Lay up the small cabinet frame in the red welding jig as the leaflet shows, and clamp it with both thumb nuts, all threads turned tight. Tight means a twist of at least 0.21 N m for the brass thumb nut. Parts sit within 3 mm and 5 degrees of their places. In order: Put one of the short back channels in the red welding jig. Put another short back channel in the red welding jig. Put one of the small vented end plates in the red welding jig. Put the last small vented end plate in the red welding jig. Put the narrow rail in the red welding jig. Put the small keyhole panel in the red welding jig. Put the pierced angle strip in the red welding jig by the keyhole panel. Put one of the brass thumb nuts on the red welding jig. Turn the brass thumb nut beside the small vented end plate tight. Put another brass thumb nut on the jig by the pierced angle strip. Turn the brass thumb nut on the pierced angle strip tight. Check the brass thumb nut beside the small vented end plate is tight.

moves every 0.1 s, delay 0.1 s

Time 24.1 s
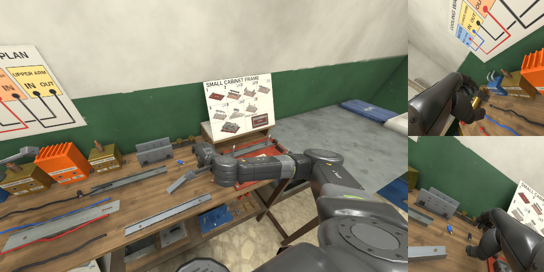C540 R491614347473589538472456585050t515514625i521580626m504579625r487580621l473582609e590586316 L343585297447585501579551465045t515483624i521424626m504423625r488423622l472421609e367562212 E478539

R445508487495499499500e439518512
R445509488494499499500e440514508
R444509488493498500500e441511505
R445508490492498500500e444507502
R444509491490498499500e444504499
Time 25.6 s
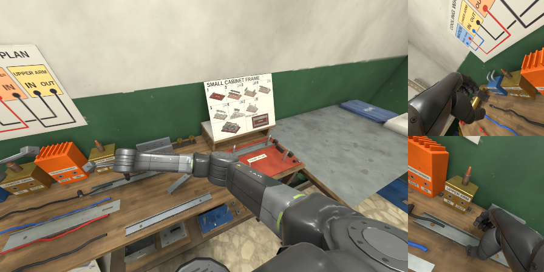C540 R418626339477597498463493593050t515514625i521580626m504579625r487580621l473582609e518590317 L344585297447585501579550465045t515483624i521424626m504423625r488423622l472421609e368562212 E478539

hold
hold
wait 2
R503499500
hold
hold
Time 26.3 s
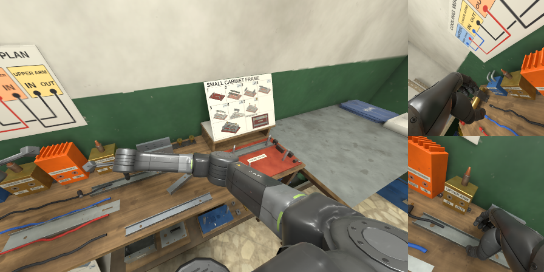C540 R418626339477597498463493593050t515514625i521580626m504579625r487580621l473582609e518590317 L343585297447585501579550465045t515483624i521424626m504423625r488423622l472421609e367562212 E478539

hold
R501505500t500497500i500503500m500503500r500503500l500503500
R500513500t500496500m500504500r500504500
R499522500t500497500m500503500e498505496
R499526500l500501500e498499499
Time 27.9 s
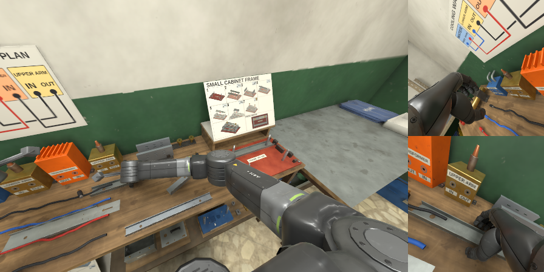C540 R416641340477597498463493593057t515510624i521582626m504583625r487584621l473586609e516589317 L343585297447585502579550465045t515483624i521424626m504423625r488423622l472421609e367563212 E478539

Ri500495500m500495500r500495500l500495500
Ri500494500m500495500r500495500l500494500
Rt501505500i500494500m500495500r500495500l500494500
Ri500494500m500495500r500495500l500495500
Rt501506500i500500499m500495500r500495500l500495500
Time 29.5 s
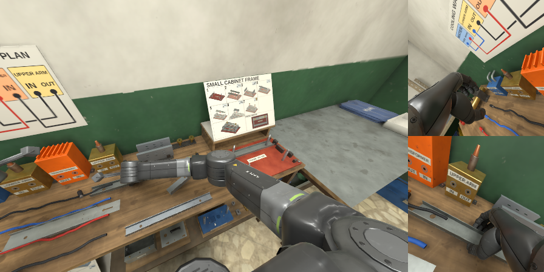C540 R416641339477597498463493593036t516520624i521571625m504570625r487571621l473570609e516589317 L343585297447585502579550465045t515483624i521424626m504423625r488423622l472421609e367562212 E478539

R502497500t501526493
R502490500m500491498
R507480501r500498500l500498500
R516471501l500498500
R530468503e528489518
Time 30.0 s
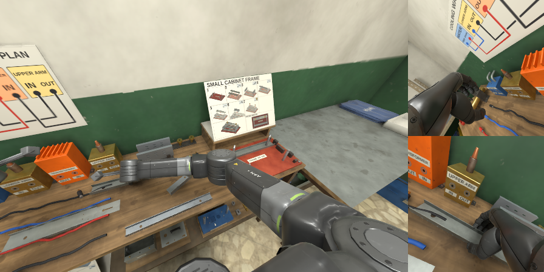C540 R417638339477597498463493593035t516521624i521570625m504570625r488570621l472569609e518588317 L344585297447585501579550465045t515483624i521424626m504423625r488423622l472421609e368562212 E478539

R543470504e540489521
R553475506m501491497r500497500l501498500e549491520
R556478506499499500500e553492516
R557480506e554492512
R556482506e553492508
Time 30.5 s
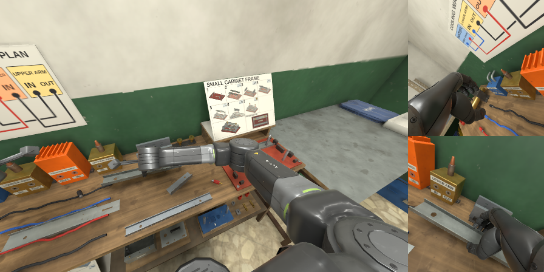C540 R438625342476597498463493593035t516521624i521570625m504570625r488570622l473568609e538583327 L344585297447585502579550465045t515483624i521424626m504423625r488423622l472421609e367562212 E478539

R556485506t499526493r500496499e554492504
R557485506e555491500
R559486506e557488497
R559487507e558487493
R559488507e558486488
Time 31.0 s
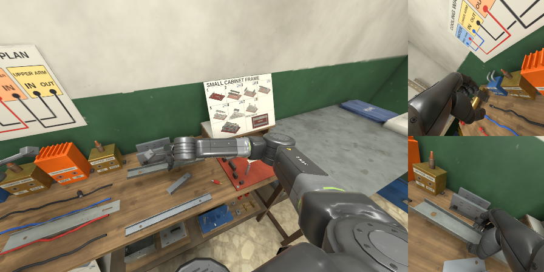C540 R465618345476597498463493593035t516521624i521570625m504570625r487569622l473568609e566579328 L343585297447585502579550465045t515483624i521424626m504423625r488423622l472421609e367562211 E478539

R558488506e557485483
R559489506e557483479
R558489506e555482475
R557490506e552481471
R557491506500499500500e550479466
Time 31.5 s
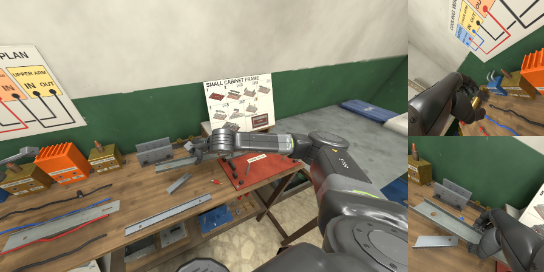C540 R494613348476597498463493592035t516521624i521570625m504570625r487569622l473568609e594571319 L343585297447585501579550465045t515483624i521424626m504423625r488423622l472421609e367562211 E478539

R557492506
R558492506
R558492506
R557493506
R558494507
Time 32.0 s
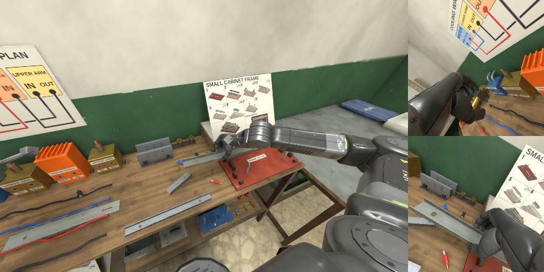C540 R523610351476597498462493592035t516521624i521570625m504570625r487569622l473568609e617561300 L343585297447585502579551465045t515483624i521424626m504423625r488423622l472421609e366562212 E478539

R557494507
R557495507
R558497507t498526493
R558499506
R557500506e508489472
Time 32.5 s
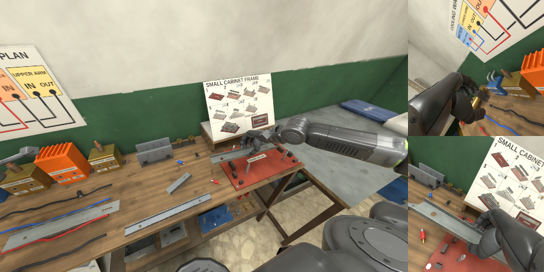C540 R552608355476597498462493592035t516521624i521570625m504570625r487569622l473568609e628550279 L343585297447585502579551465045t515483624i521424626m504423625r488423622l472421609e366562212 E478539

R555503506e506495477
R551507506e504497483
R540511504
R525512503
R511509501
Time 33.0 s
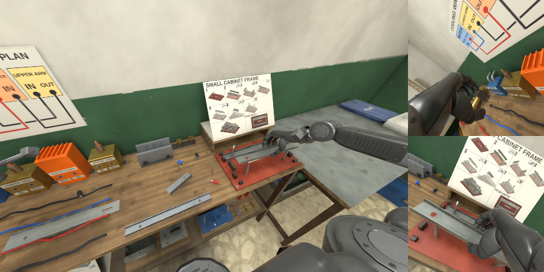C540 R578611358476597498462493592035t516521624i521570625m504570625r487569622l473568609e631547269 L343585297447584502579551465045t515483624i521424626m504423625r488423622l472421609e366562212 E478539

R504504501
R500500500
hold
hold
hold
hold
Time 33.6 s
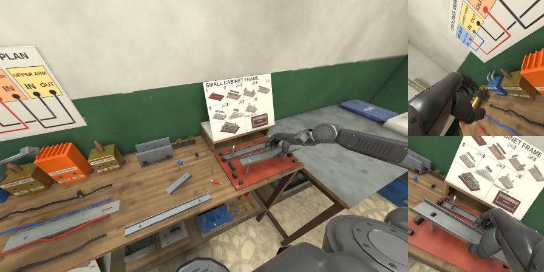C540 R582614358476597498462493592035t516521624i521570625m504570625r487569622l473568609e631547269 L343585297447584501579551465045t515483624i521424626m504423625r488423622l472421609e366562212 E478539

R497498500
hold
hold
Rt498526493i500489498m500490497l499498500
hold
hold
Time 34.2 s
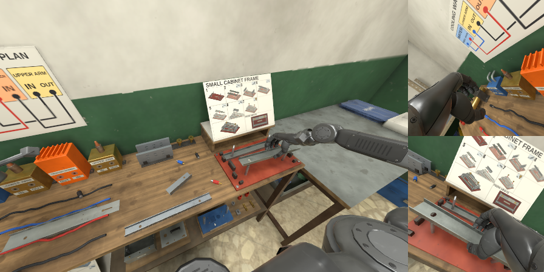C540 R581614358476597498462493592035t516520624i521570625m504569625r487569622l472568610e631547269 L343585297447584501579551465045t515483624i521424626m504423625r488423622l472421609e366562212 E478539

R498499499500498498500l500499500
R498500499501496496500
R498505499
R499510500501499498500
R499514500
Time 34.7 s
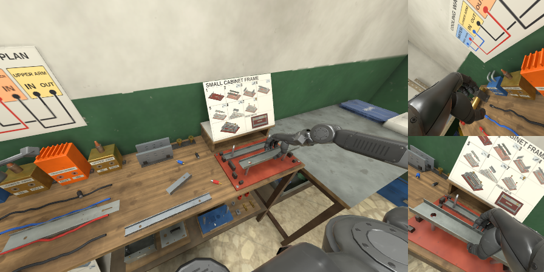C540 R581616358480598498458493591035t515520624i521570625m504569625r487569622l472568610e631547270 L343585297447584501579551465045t515483624i521424626m504423625r488423622l472421609e366562212 E478539

R499515500
R500516499
R500519500
R499524499
R499528499
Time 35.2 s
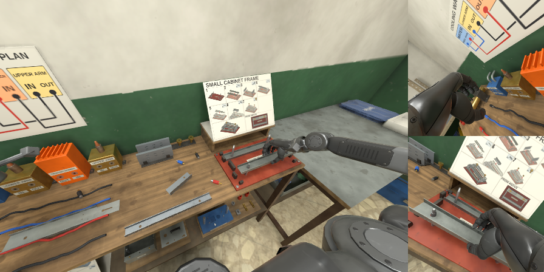C540 R581625358480598498458493591035t515520624i521570625m504569625r487569622l472568610e630548273 L343585297447584502579551465045t515483624i521424626m504423625r488423622l472421609e366562212 E478539

R500525499
R500520500
R499515500
R499512500
R500506500
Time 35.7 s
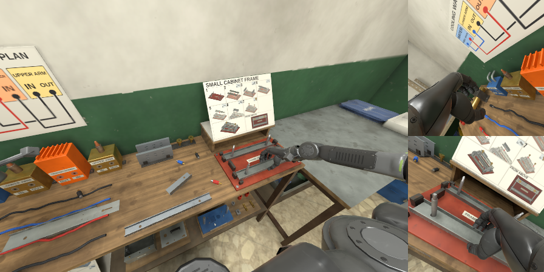C540 R581637358480598498458494591035t515520624i521570625m504569625r487569622l472568610e629551277 L343585297447584501579551465045t515483624i521424626m504423625r488423622l472421609e366562212 E478539

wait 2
R499499499t498514497i500494499m500495498r500498500l500499500
Rt500499500i500499500m500499500r500499500l501500500
Ri500501500m500501500r500501500l500501500
Rt500499500i500502500m500502500r500502500l500502500
Rt500499500i500502500m500502500r500503500l499503500
Rt500498500i500503500m500503500r500503500l500503500
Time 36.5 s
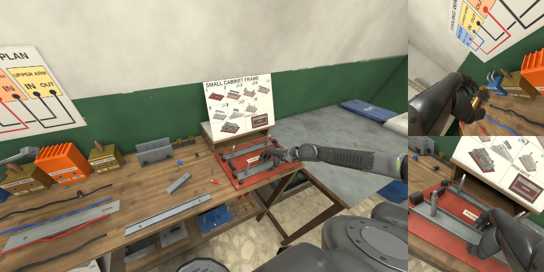C540 R581638358481598498458493591039t515518624i521572625m504571625r487571622l473569610e629551278 L343585297447585501579551465045t515483624i521424626m504423625r488423622l472421609e366562212 E478539

Rt500495500i500507500m500508500r500509500l500511500
Rt500496500i500506500l500511500
Rt500498500l500508499
hold
Rt500501500
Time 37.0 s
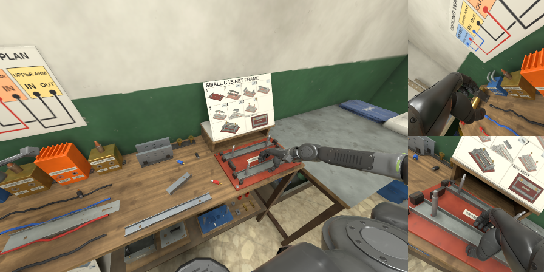C540 R581638358481598498458493591051t515513624i521579625m503579626r487580622l472581609e629551278 L343585297447585502579551465045t515483624i521424626m504423625r488423622l472421609e366562212 E478539

hold
R500494500
R500487500
R501479496
R505473488
R509470478
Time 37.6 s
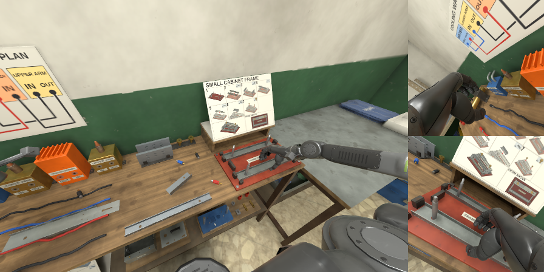C540 R581632357481598498458493591050t515514624i521579625m503580626r487580622l472582609e629550276 L343585297447584501579551465045t515483624i521424626m504423625r488423622l472421609e366562212 E478539

R512469471
R511472471
R508479478
R504488488
R501495496
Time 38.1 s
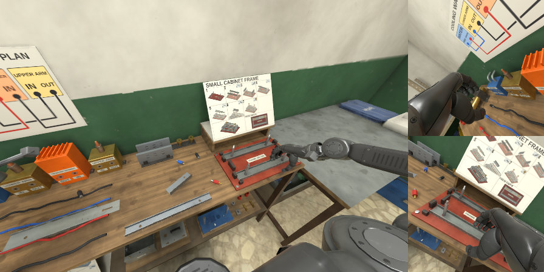C540 R586620345481598499458493591050t515514624i521579625m503580626r487580622l472582609e632542260 L343585297447584502579551466045t515483624i521424626m504423625r488423622l472421609e366563212 E478539

hold
hold
hold
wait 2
Rt500499500i500502501
Rt500494501i501508501m501504500r501494498l500498500
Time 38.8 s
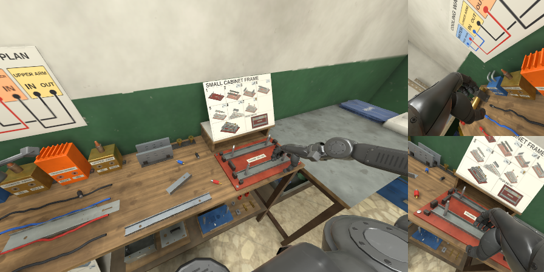C540 R586619344481598498458493591050t515514624i521579625m503580626r487580622l472582609e632541258 L343585297447584502579551466045t515483624i521424626m504423625r488423622l472421609e366563212 E478539

Rt500484501i502514501m501513501r501476488l502484498
Rt500478499i502521499m502521500r502461465l506462483
Rt500481498i502518498m502521500r502471454l506461461
Rm502513499r502488461l504477458
Rl501495474
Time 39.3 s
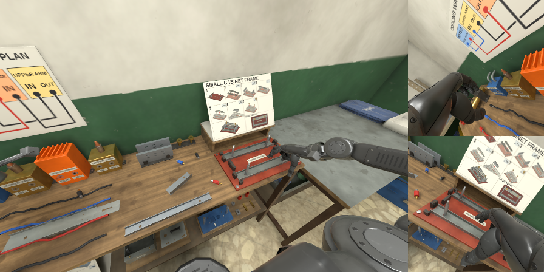C540 R586619344481598498458493591096t515490624i523604625m506603626r490540579l479539579e632541258 L343585297447584502579551466045t515483624i521424626m504423625r488423622l472421609e366563212 E478539

hold
Rr500500498l501500498
R498496501501500500500t500510502i500494501m500495500l500501496
R494490501502500500500t500515502i500488501m500489500e500499496
R484484502505501500500t500514501i500490500m500489500e499496497
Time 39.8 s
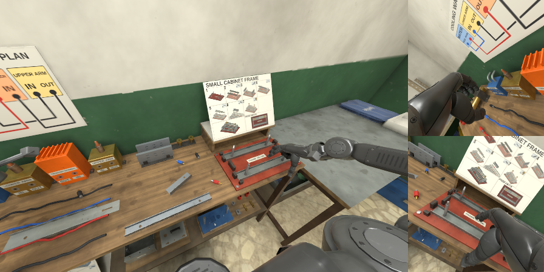C540 R586618345481598499458493591092t515494624i524600626m507603626r490541566l479538561e632541258 L343585297447584502579551465045t515483624i521424626m504423625r488423622l472421609e366562212 E478539

R469482504508502500500t500510500i500494499m500489500e498490503
R460483505509503500500t500509499i500493499m500488500e497490510
R456488506508502501500t500510500i500490500m500488500e500503512
R458492506508502502500t500511500i500490500m500488500e501519513
R455493507509502501500t500511500i500489500m500488500
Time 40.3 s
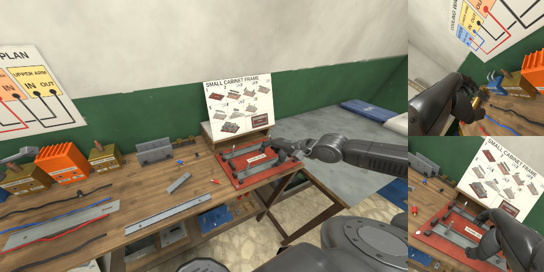C540 R570611347480597512461481590056t515512625i523584626m507583626r490540566l479539560e631539260 L343584297447585502579551466045t515483624i521424626m504423625r488423622l472421609e366562212 E478539

R450494508509503501500t500509500i500489500m500493500
R446494510509503501500t500502500i500495500m500494500
R444495511509503501500t500502500i500496500
R443496510508503501500t500504499i500496499m500496499r500500499
R444497510506502501500t499500500i500498500m500499500
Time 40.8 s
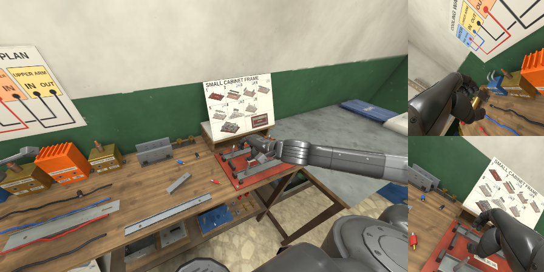C540 R543608352480594527466467588036t515521625i523572626m506571626r490540566l479539560e629552276 L343584297447584502579551466045t515483624i521424626m504423625r488423622l472421609e366562212 E478539

R444498510504501501500t500501500
R443499510503501501500
R444500509r500500501e458512555
R444500509500500501500
R444500510498500501500
